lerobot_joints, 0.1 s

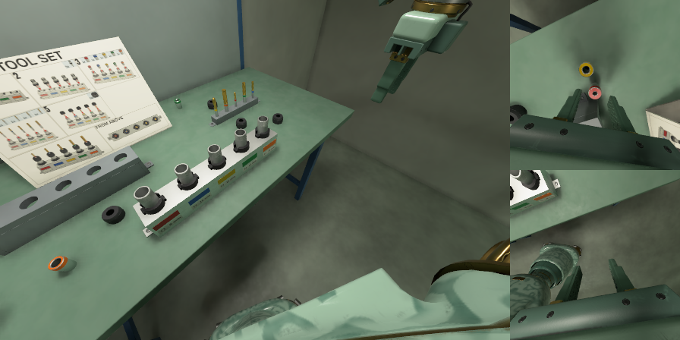R joints 159 70 -120 107 163 -134 64, 433 -388 251, 0 0 -100, 36 -93 0, 49. L joints 119 72 -110 78 -117 103 -125, 514 537 63, 0 1 -100, 99 -14 0, 49. Torso joints 214. Base. Camera 194 -24 421, 59 -20 -78, -32 -95 0
{"right_j1.pos": 158.6, "right_j2.pos": 69.6, "right_j3.pos": -120.2, "right_j4.pos": 106.8, "right_j5.pos": 163.2, "right_j6.pos": -134.3, "right_j7.pos": 64.4, "right_grip.pos": 45, "left_j1.pos": 118.7, "left_j2.pos": 72.5, "left_j3.pos": -109.7, "left_j4.pos": 78.4, "left_j5.pos": -117.3, "left_j6.pos": 103.2, "left_j7.pos": -125.3, "left_grip.pos": 44, "t1.pos": 213.8, "forward.pos": 0.0, "left.pos": 0.0, "turn_left.pos": 0.0}

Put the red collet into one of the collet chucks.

{"right_j1.pos": 158.6, "right_j2.pos": 69.6, "right_j3.pos": -120.2, "right_j4.pos": 106.8, "right_j5.pos": 163.3, "right_j6.pos": -134.3, "right_j7.pos": 64.4, "right_grip.pos": 45, "left_j1.pos": 116.7, "left_j2.pos": 72.3, "left_j3.pos": -109.5, "left_j4.pos": 77.5, "left_j5.pos": -115.9, "left_j6.pos": 101.2, "left_j7.pos": -125.1, "left_grip.pos": 44, "t1.pos": 213.8, "forward.pos": 0.0, "left.pos": 0.0, "turn_left.pos": 0.0}
